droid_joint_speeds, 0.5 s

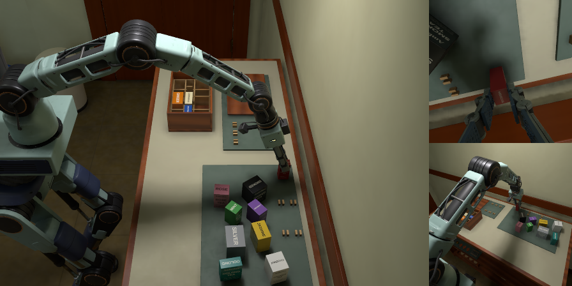R joints 4 61 7 65 -10 34 5, 765 3 84, 36 0 -93, -2 100 0, 25. Torso joints 369. Base. Camera 528 -906 1077, 1 71 -71, 100 -1 1

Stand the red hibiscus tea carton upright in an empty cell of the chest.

[0.05, -0.34, 0.15, 0.20, 0.01, 0.16, -0.24, 0.90, 0.000, 0.000, 0.000, 0.000]
